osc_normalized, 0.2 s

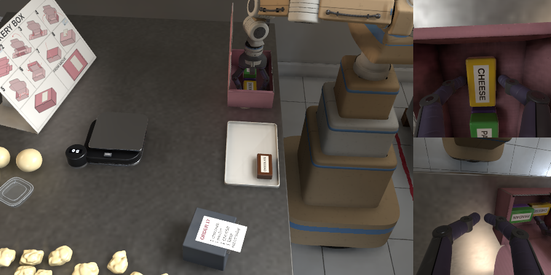R 392 -104 111, 7 24 -97, -1 97 24, 5, tips 0 -11 146, 0 11 146. L 440 131 24, 0 9 -100, 100 1 0, 52, tips 0 34 146, 0 -34 147. Base. Camera 538 1418 1114, 3 -69 -72, -100 -5 2

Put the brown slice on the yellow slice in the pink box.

[0.000, 0.000, 0.000, 0.000, 0.000, 0.000, 0.92, 0.000, 0.000, 0.000, 0.000, 0.000, 0.000, -0.005, 0.000, 0.070, 0.000, 0.000, 0.000, 0.17, 0.000, 0.000, 0.000, 0.000, 0.000, 0.000, 0.000, 0.000, 0.000]
